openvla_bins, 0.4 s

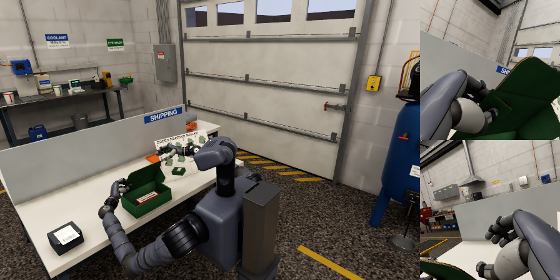R -300 99 1535, -78 56 -28, -63 -69 37, 39, tips 15 20 124, 21 74 125, 4 74 125, -13 74 122, -28 77 109. L -452 249 1426, 56 -9 83, 58 75 -31, 2, tips 15 -43 122, 21 -60 125, 5 -60 124, -12 -63 121, -28 -60 109. Base. Camera 1739, -2 -92 -38

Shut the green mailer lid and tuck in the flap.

78 141 78 134 144 111 104 128 128 128 128 128 128 128 128 128 128 128 128 128 128 128 128 128 128 128 128 128 1 128 128 128 128 128 128 128 128 128 128 128 128 128 128 128 128 128 128
